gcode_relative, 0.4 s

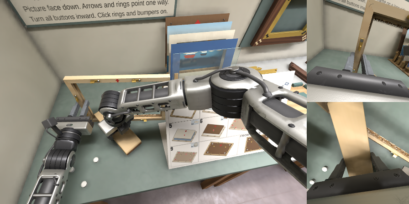R 370 163 36, 13 12 -98, 76 -64 2, 72. L 427 305 124, 99 11 2, 11 -99 0, 21. Base. Head 5 50. Camera 116 6 533, 64 6 -76, 9 -100 0

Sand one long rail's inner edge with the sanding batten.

T1 G91 G1 X13.1 Y15.0 Z-0.5 A-0.2 B0.4 C-0.1 S61.3
T2 G91 G1 X0.0 Y0.0 Z0.0 A0.0 B0.0 C0.0 S0.0
